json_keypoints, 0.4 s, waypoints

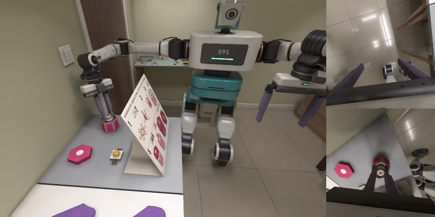R 411 -511 79, 12 21 -97, -86 51 0, 27. L 427 198 171, 0 0 -100, 0 -100 0, 128. Base. Camera 943 -115 512, -82 -19 -55, -22 98 -1
{"right": {"points": [396.5, -535.8, 195.6, 431.3, -522.7, 79.1, 391.2, -498.9, 79.1]}, "left": {"points": [426.7, 198.4, 291.3, 426.6, 124.3, 171.4, 426.6, 272.3, 171.3]}, "base": [0.0, 0.0, 0.000]}

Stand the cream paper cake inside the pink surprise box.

{"right": {"points": [396.1, -536.1, 153.3, 430.3, -522.5, 36.9, 391.6, -499.7, 36.9]}, "left": {"points": [426.8, 198.4, 291.3, 426.7, 124.3, 171.3, 426.7, 272.3, 171.2]}, "base": [-0.1, 0.0, 0.000]}
